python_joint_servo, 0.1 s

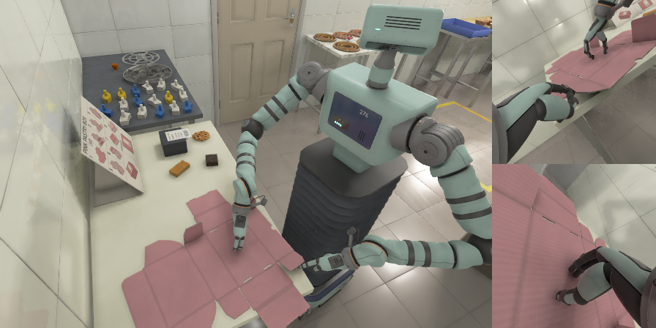R joints 48 22 -56 77 55 -57 22, 515 -7 16, 8 -6 -100, 65 76 1, 36, tips 13 12 105, 18 62 105, 4 61 105. L joints 1 57 -34 119 39 -37 53, 353 212 20, 4 -36 -93, -96 23 -13, 0, tips 27 -65 79, 24 -92 102, 4 -34 54. Torso joints 304. Base. Camera 830 433 871, -44 -60 -67, -83 56 5
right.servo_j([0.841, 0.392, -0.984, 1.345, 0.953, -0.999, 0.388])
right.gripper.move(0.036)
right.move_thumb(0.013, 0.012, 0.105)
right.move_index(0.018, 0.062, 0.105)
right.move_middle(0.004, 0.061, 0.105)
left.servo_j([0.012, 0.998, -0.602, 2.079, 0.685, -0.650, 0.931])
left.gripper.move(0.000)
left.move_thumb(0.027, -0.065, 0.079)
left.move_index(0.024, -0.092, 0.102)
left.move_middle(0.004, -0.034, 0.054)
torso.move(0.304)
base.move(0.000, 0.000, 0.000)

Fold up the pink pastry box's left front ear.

right.servo_j([0.831, 0.383, -0.994, 1.307, 0.938, -0.961, 0.357])
right.gripper.move(0.022)
right.move_thumb(0.012, 0.023, 0.104)
right.move_index(0.018, 0.060, 0.105)
right.move_middle(0.004, 0.061, 0.106)
left.servo_j([0.036, 0.992, -0.592, 2.131, 0.716, -0.722, 0.979])
left.move_thumb(0.028, -0.066, 0.080)
left.move_index(0.025, -0.092, 0.102)
